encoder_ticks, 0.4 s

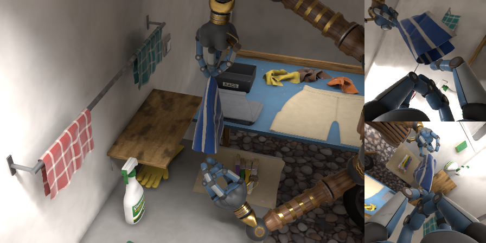R joints 30 108 -70 103 108 -103 79, 601 -31 1471, 8 1 -100, 100 0 8, 0, tips 0 -3 174, -25 0 111, 8 13 180, 18 0 144. L joints 83 -48 -43 106 108 -82 -63, 580 77 1173, 71 -25 66, -1 -94 -34, 45, tips 0 30 175, -27 0 110, 0 -35 179, 12 0 139. Torso joints 505. Base. Camera 279 1205 2206, 27 -76 -59, -95 -32 -1
2385,3281,1254,3224,3280,878,2945,0,0,-3,174,-25,0,111,8,13,180,18,0,144,2992,1503,1560,3254,3274,1119,1328,45,0,30,175,-27,0,110,0,-35,179,12,0,139,505,0,0,2048

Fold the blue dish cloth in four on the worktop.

2385,3281,1254,3224,3279,878,2945,0,0,-2,173,-26,0,114,7,9,178,26,0,134,2988,1489,1543,3277,3259,1139,1333,45,0,30,175,-26,0,114,0,-34,178,18,0,129,505,0,0,2048
